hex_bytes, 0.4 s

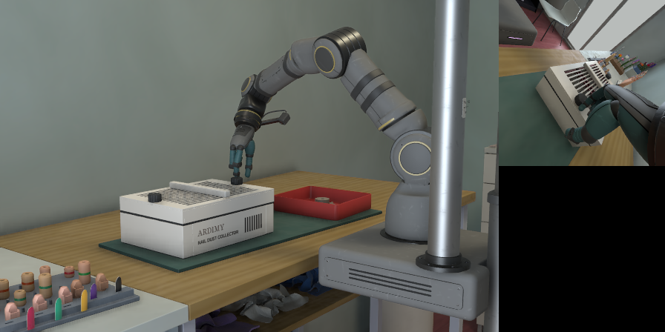R -18 263 1553, 0 100 0, -45 0 -89, 25, tips 12 12 104, 13 62 105, 6 37 62. Base. Camera 385, 0 15 99, 100 1 0

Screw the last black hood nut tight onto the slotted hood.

8718167FC800800800A5F800800800808823809800800800800800800
